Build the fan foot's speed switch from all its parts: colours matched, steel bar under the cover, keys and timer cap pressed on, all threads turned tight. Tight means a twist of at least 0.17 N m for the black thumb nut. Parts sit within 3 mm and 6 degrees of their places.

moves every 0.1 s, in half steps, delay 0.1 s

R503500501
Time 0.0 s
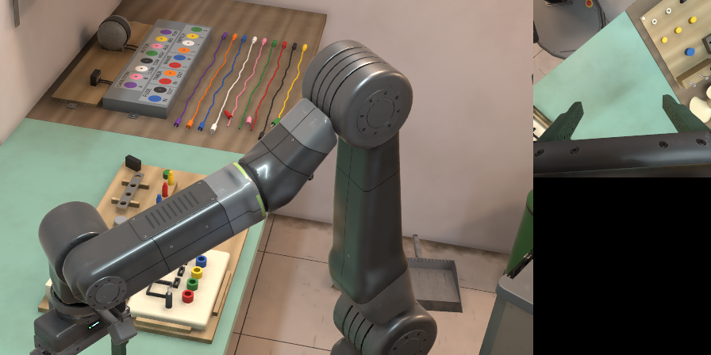C534 R459721449500600500435500424110e537620473

B503495500
B509485500
R502498503 B517471500
B523460500
B525457500
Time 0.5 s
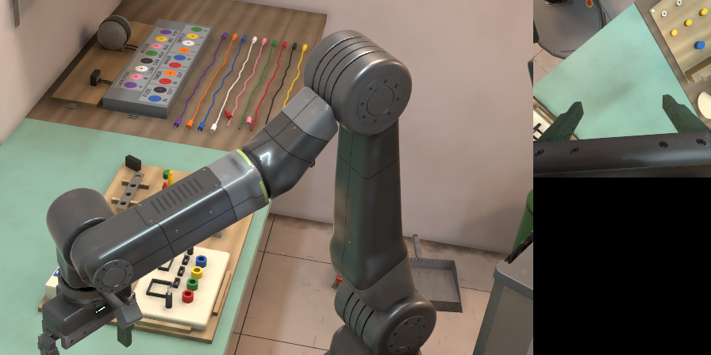C534 R460721458500600500435500424110e538620480

B522461500
B517471500
B509485500
hold
hold
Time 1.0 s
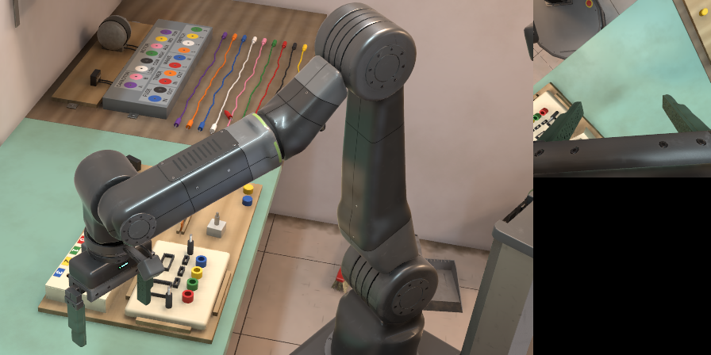C534 R464721477500600500435500424110e542620501

hold
hold
hold
hold
hold
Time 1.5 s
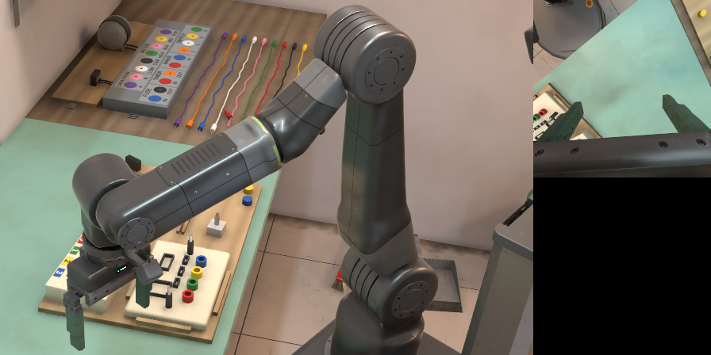C534 R464721476500600500435500424110e542620500

R503500505500500500460
R505506525500496500460
R508512548500488500460
R512520576500474500460
R515528597500462500460
R517530605500452500460
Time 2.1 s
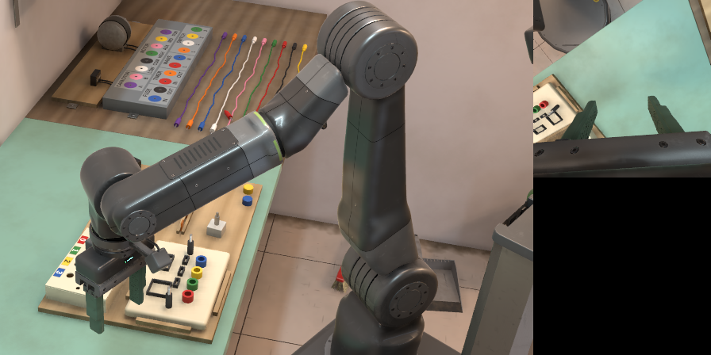C534 R465724486500600500443500418070e543620503

R518530607500446500460
R517530608500444500467
R517532608501444502500
R517532608503444501500
R518530607502442499500
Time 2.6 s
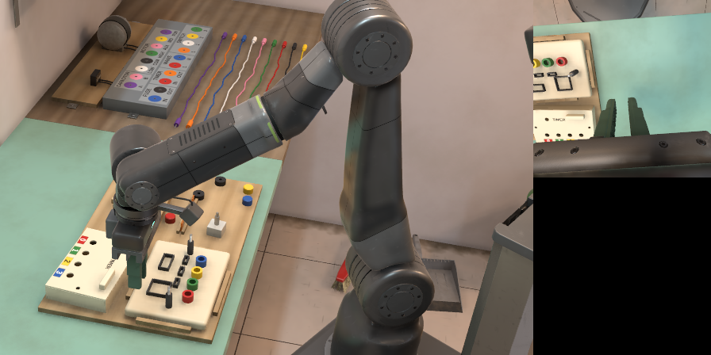C534 R469733515500600499490499401016e543619511

R517530608500442500500
R517532608501444502500
R517532608503444501500
R517530608502444499500
R517530608502444499500
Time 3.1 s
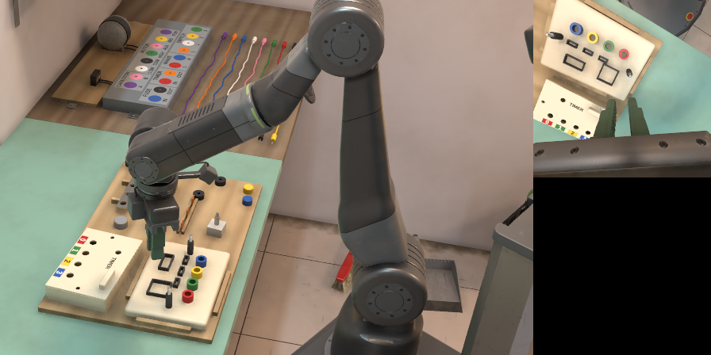C534 R473742544500600499542499409016e537621519

R517532608503442501500
R517532608501442502500
R517530608501444502500
R517530608502444499500
R517532608502444499500
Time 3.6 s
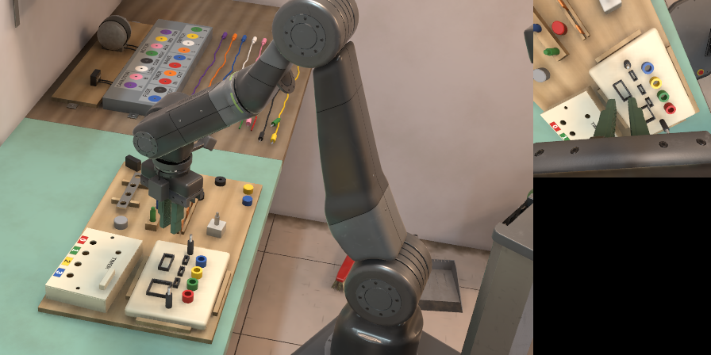C534 R477751573500600499583500444016e528626533

R515534604503452501500
R515536597503462501500
R510536572503476501500
R507532544500488500500
R504518519
